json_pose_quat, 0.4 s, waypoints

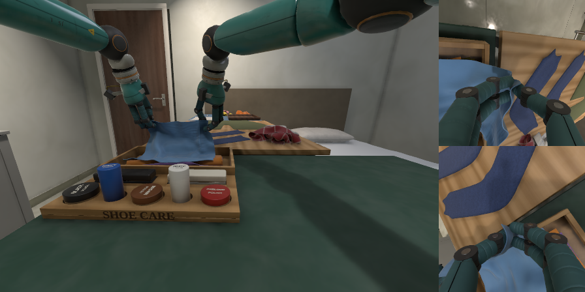R 736 41 909, 43 16 -89, -49 -79 -38, 0, tips 0 -8 145, 12 5 145, -12 6 145. L 748 231 913, 45 -12 -88, 89 6 45, 0, tips 0 9 145, 12 -5 144, -12 -6 145. Base. Head 0 15. Camera 192 0 985, 97 0 -26, 0 -100 0
{"right": {"position": [0.736, 0.041, 0.909], "rotation": [0.144, -0.927, 0.291, -0.187], "gripper": 0.000, "thumb": [0.000, -0.008, 0.145], "index": [0.012, 0.005, 0.145], "middle": [-0.012, 0.006, 0.145]}, "left": {"position": [0.748, 0.231, 0.913], "rotation": [0.210, 0.675, 0.697, 0.118], "gripper": 0.000, "thumb": [0.000, 0.009, 0.145], "index": [0.012, -0.005, 0.144], "middle": [-0.012, -0.006, 0.145]}, "base": [0.000, 0.000, 0.000], "head": [-0.001, 0.262]}

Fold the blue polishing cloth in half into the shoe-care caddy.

{"right": {"position": [0.712, 0.041, 0.917], "rotation": [0.130, -0.941, 0.279, -0.144], "thumb": [0.000, -0.007, 0.144], "index": [0.012, 0.004, 0.144], "middle": [-0.012, 0.004, 0.144]}, "left": {"position": [0.721, 0.232, 0.920], "rotation": [0.213, 0.673, 0.698, 0.122], "thumb": [0.000, 0.007, 0.145], "middle": [-0.012, -0.005, 0.144]}}
